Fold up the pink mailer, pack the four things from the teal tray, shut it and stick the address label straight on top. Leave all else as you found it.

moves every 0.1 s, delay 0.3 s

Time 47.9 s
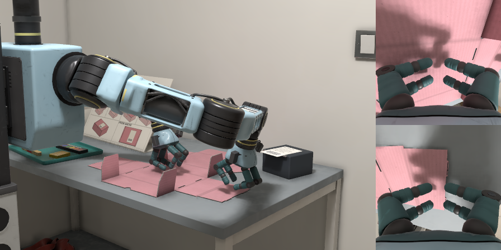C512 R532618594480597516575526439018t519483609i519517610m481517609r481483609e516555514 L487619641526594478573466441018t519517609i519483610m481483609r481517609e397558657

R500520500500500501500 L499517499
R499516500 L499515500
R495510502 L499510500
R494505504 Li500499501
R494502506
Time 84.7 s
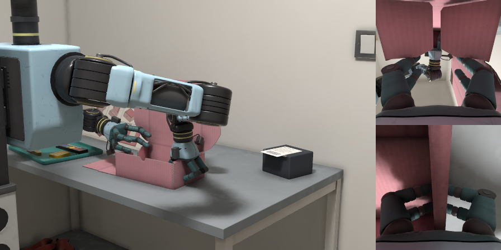C512 R500622619509600503580495441006t519488608i519510606m481510604r481487607e513550545 L458598653577521440561499579067t518542632i519459631m481457631r481543631e347575654

Rt500502499i500499500r500502499
R501512499m500500501
hold
hold
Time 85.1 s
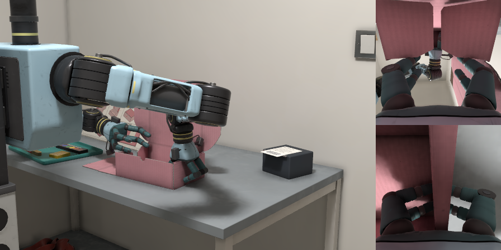C512 R499623619508600502580495441005t519489608i519510607m481511606r481488607e513551546 L458598653578521440561499579067t518543632i519459631m481457631r481543631e347575654

Rr500501500
hold
hold
hold
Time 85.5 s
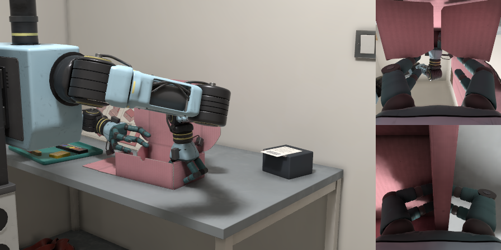C512 R499623619508600502580495441006t519489608i519511607m481512607r481488607e513551546 L458598653578521440561499579067t518543632i519459631m481457631r481543631e347575654

hold
hold
hold
hold
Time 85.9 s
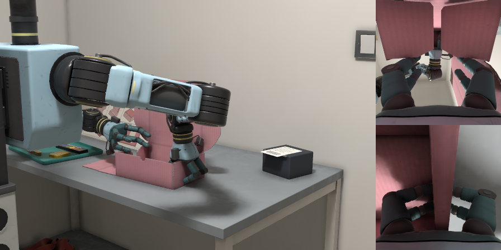C512 R499623619508600502580495441006t519489608i519511607m481512607r481488607e513551546 L458598653578521440561499579067t518543632i519459631m481457631r481543631e347575654

R501510499
R501505499t500501500i500499500
R501499499t500499500i500501500r500499500
R501498499t500497500i500502500m500503500r500497500
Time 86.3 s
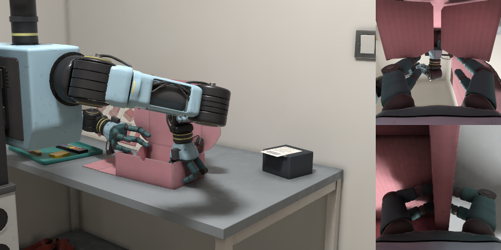C512 R499623619508600502580495441006t519489608i519511607m481512607r481488607e513551546 L458598653577521440561499579067t518543632i519459631m481457631r481543631e347575654

R501497500t500496500i500504500m500505500r500495500
R500495500t500494500i500506501m500506501r500494500
R500493500t500494500i500506501m500505501r500495501
R500487500t500496500i500504501m500503501r500497501 Lt500503500i500496500m500499500r500502500
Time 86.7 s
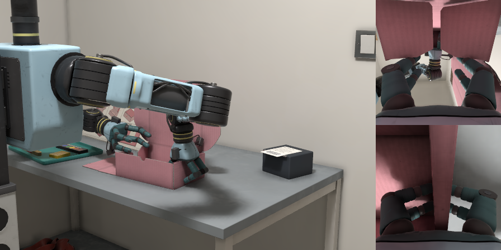C512 R499622619508600502580494441008t519487609i519512607m481512607r481487608e513551546 L458598653577521440561500579067t518542632i519459631m481457631r481543631e347575654

R500479500i500503501m500502501 Lt500505500i500495500m500497500r500504500
R500465500 Lt501506500i500493500m500496500r500505500
R499454501t500501501i500501501 L499504500t501501496i500500494m500503494r500497494
R491448507501500501500t500503499i500496498m500496498r500504498 L497497501t501490486i500513482m500513485r500487485
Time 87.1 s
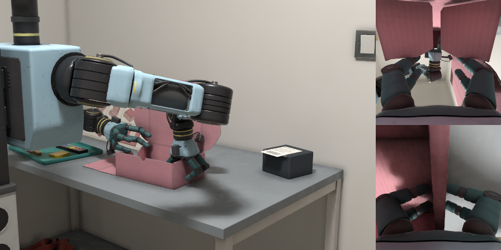C512 R500619619509600502580494441021t519480609i519518608m481518608r481481609e514550545 L459598653577521440561499579067t518542632i519458631m481456631r481544631e347575654

R480451514502500502500t500503500i500498500m500498500r500502500 L493488505t501486482i500513482m500517482r500483482
R463466526504500505500t500504498i500494497m500494497r500506497 L481479514t500488484i500511485m500513485r500486485
R452484534506500506500t500500501i500501501m500501501r500499501 L470474522501501500500t501492489i500507490m500509489r500491489
R457506529505499506500t500500501i500501502m500501502r500500502 L463477525506505500500t500492495i500508495m500508494r500492494
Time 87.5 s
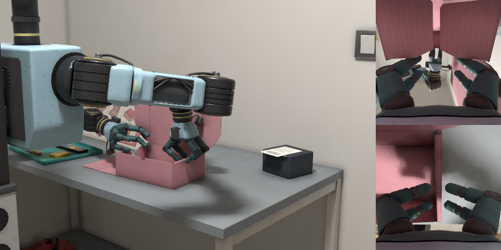C512 R498605620508600503580496441019t519482609i519517608m481517608r481482608e515544545 L458598653577522440561500579055t518536624i519465622m481463623r481538623e347575654

R471520519504499504500i500502502m500502502r500498502 L464484525513510499500t500491497i500509497m500508496r500492496
R486521508 L470491522520516499500t500496499i500504499m500504499r500496499
R495514502 L476497518526521499500t500494496i500509495m500509495r500491495
L480501515530523499500t500496500i500504500m500505500r500495500
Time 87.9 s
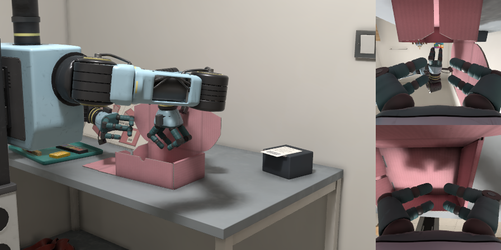C512 R485600630502600508581503441017t519483609i519516609m481516609r481484609e512543553 L449591660576524439563497578032t519524610i519476610m481475610r481525610e341570656

R500502499 L480503514531524499500t500496498i500506497m500506497r500494497
L480503514532524500500t500493496i500511494m500511494r500489494
L481503513532524500500t500499499i500503499m500503499r500497499
L481504513532524500500t500502503i500497503m500497503r500503503
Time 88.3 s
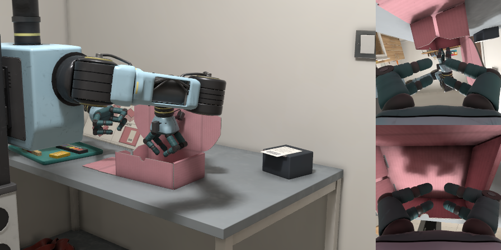C512 R483605631501600510581505441017t519483609i519517609m481517609r481483609e510546555 L440590666562541433578476558017t519517608i519483608m481483608r481517608e342565659

L482507512532524500500t500503503
L483514511532524500500r500504503
L485523510532524500500
L487532509532524500500
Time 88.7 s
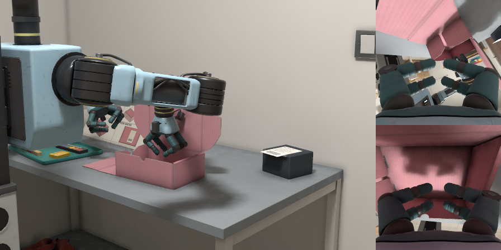C512 R483605632501600510581505441017t519483609i519517609m481517609r481483609e510546555 L433592671544565438589461523013t519516608i519487607m481486607r481514607e344561662

L489538509531524499500
L489541508531524499500
L490541507530523500500
L491536505526520500500
